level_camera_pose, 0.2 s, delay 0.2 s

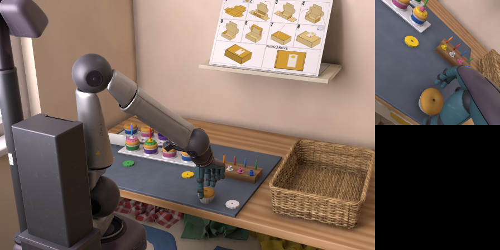R 45 775 1417, 0 100 0, 40 0 92, 66, tips 15 6 125, 24 87 126, 7 87 125, -10 40 66, -21 39 59. Camera 830, -1 37 93, 100 2 0
R511694604500600500540500592066t500500500i500500500m500500500r500500500l500500500

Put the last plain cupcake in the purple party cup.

R511696604500600500540500592051t500506500i499492500m500493500
